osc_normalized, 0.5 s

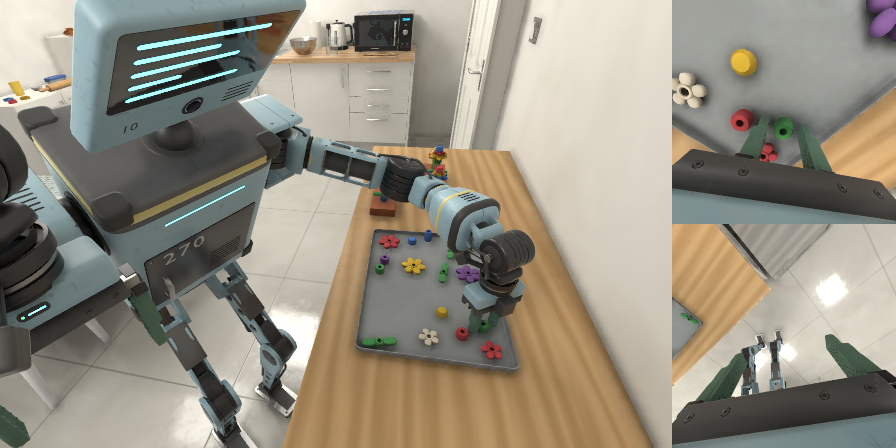R 420 -269 1145, 0 0 -100, 0 -100 0, 110. L 636 307 802, 1 0 -100, 51 86 0, 41. Base. Camera 712 -247 1429, -54 61 -58, 77 64 -5

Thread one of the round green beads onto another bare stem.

[0.000, 0.000, 0.000, 0.000, 0.000, 0.000, -1.00, 0.005, 0.003, -0.003, 0.000, 0.000, 0.000, 0.61, 0.000, 0.000, 0.000]
